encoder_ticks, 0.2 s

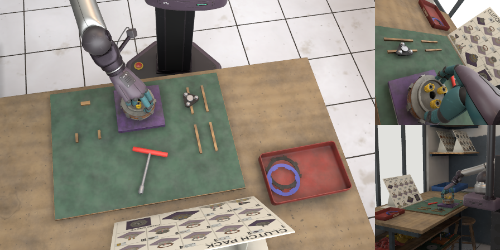R joints 82 75 77 107 -54 43 -41, 481 -115 907, -1 0 -100, 65 76 -1, 74, tips 14 2 125, 24 91 125, 6 90 125, -11 43 56, -22 42 51. Torso joints 707. Base. Camera 1056 -9 1949, -42 4 -90, 0 100 4
2980,2896,2923,3266,1432,2535,1582,74,14,2,125,24,91,125,6,90,125,-11,43,56,-22,42,51,707,0,0,2048

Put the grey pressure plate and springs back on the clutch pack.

2978,2900,2917,3266,1429,2530,1581,60,14,4,125,24,90,125,6,90,125,-10,42,56,-22,42,51,707,0,0,2048
